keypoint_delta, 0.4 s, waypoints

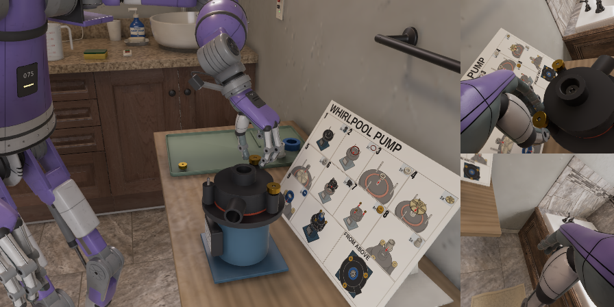R -286 374 401, 0 100 0, 89 0 -45, 96, tips 15 -12 123, 21 106 124, 4 106 125, -13 107 122. L 55 393 760, -1 100 0, -83 -1 55, 28, tips 15 -25 124, 24 -68 125, 7 -68 125, -10 -42 62. Base. Camera 596, 0 45 89, 100 -1 0

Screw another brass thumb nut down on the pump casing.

R500500500 L500500500492501457511500543t500500500i500499500m500499501r500502504 B500500500
